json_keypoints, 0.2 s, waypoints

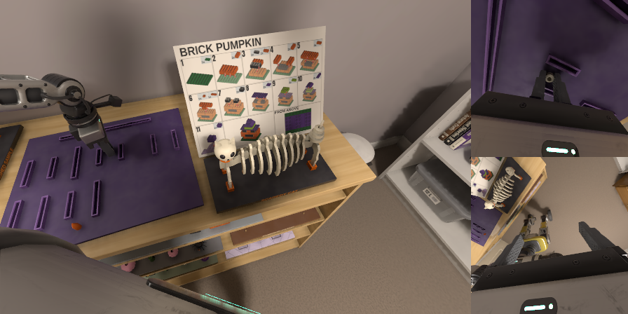R 316 -251 553, 0 0 -100, 0 -100 0, 110. L 379 498 21, 0 0 -100, -67 -75 0, 16. Base. Head 17 53. Camera 111 21 508, 58 17 -80, 29 -96 0
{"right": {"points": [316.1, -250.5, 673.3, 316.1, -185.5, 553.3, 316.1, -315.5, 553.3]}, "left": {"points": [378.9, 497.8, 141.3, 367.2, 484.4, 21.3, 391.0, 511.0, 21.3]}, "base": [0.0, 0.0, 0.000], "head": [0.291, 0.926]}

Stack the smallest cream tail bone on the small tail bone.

{"right": {"points": [316.2, -250.1, 673.6, 316.2, -185.0, 553.6, 316.2, -315.0, 553.6]}, "left": {"points": [379.7, 494.9, 159.3, 373.3, 487.3, 39.3, 386.5, 502.4, 39.3]}, "base": [-0.2, 0.1, 0.000]}
